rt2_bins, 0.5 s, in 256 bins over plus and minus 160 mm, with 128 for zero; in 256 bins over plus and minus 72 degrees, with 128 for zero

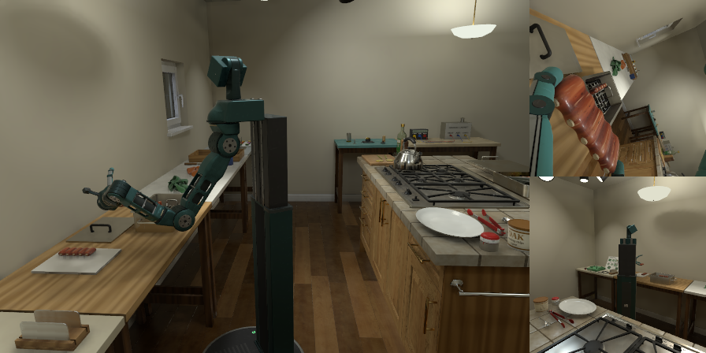R 509 -157 272, -19 -97 -13, -82 8 57, 148, tips 0 -78 156, 89 51 141, -86 50 143. Base. Camera 461 1403 685, -36 -90 -24, -93 38 -3

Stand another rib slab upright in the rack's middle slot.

0 149 66 156 119 180 149 0 128 128 128 128 128 128 128 128 128 128 128 128
